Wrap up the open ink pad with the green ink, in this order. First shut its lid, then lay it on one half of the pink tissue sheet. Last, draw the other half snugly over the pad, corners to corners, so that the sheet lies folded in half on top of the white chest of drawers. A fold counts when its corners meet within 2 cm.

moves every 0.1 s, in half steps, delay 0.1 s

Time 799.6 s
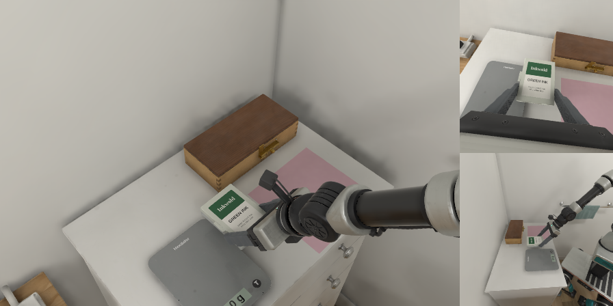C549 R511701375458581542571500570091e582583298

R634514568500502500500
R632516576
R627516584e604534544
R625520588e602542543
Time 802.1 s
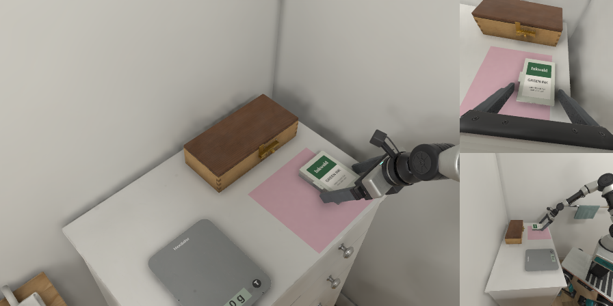C549 R567716412459580543572500569117e630606321

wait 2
R500474500
R498452498498500500492
R481436486493500493500
R459442470483500486484
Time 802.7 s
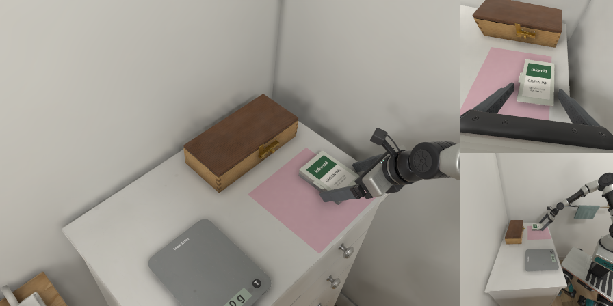C549 R567714412459580543572500569110e630604319

R430464449474498478500
R412486434465498471484
R399504422461500466500
R393514418459500464481
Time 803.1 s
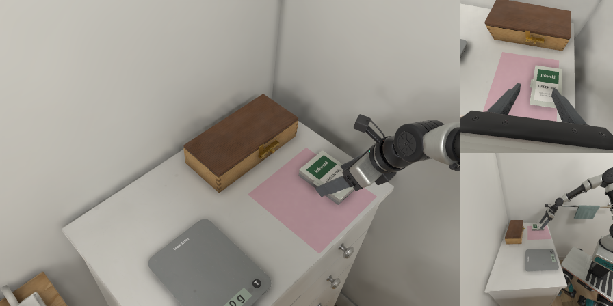C549 R558707406466588533572501570078e618597317

R391518416463500466500
R393524418467500469482
R393526420470500471500e402528537
R399528422472500475492e408536538
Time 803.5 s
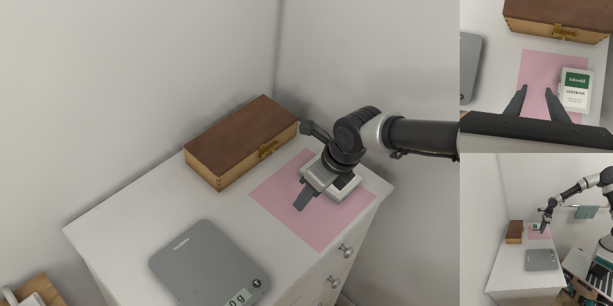C549 R542710393483598514572503569040e598596322

R413524436478498480500e423536533
R432520450481498484500
R457514468
R476508482
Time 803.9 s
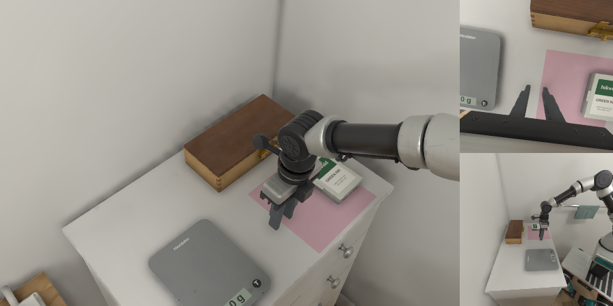C549 R527714383495600500572503569032e585601327

hold
hold
hold
hold
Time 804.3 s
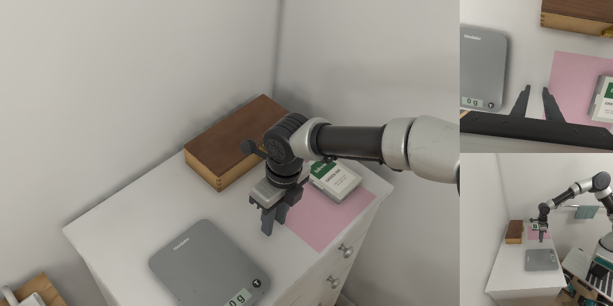C549 R524715380497600498572504569032e583603328

R496514496
R495526493
R496534496
R498532498
R504522502
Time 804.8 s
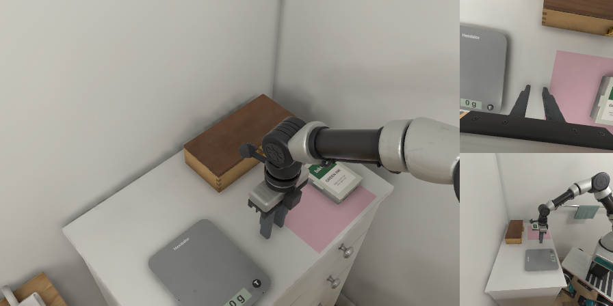C549 R524717380497600498572504569032e582604329

R506510505500500498500
R507504509
R511504511
R513500513500500500500
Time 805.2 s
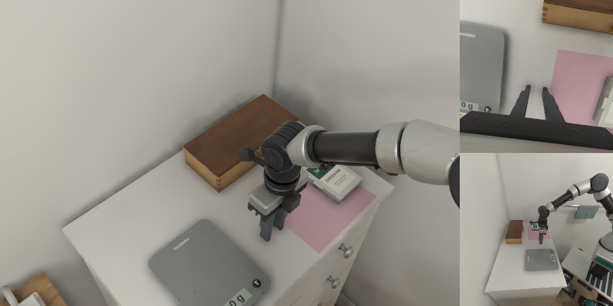C549 R524719380498600498572503569031e581605329

R513494511
R511488511502500498500
R507478507507500495500
R507470509511500489500
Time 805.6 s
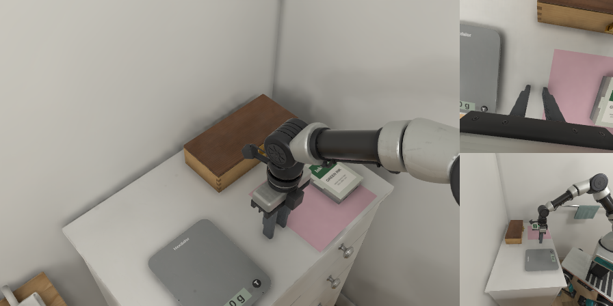C549 R526719382498600498572503569032e582605330

R507464509513500485500
R509458509516500483500
R511454511518500482500
R517452516516500483500
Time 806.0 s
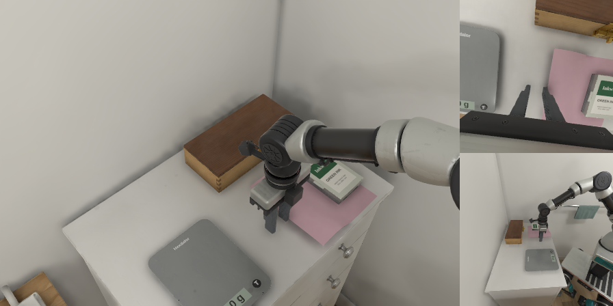C549 R527714383504600504572494569032e580602326

R520454520513500487500
R524456524505500494500
R530456527498500502500
R533460533491500509500
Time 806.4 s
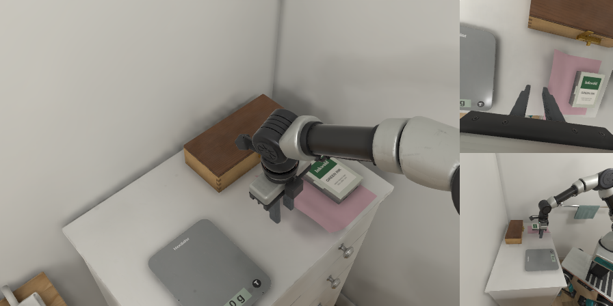C549 R529707386511599511571484568032e578598322

R539466538487500513500
R543478540484500517500
R544490542482500518507
R546504544482500518500
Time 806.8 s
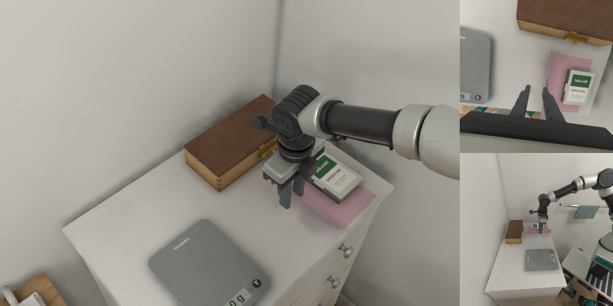C549 R535701391506600505572492569032e583599324

R546516544482500518513
R544526544482500518500
R546530544482500518507
R546532544482500518500
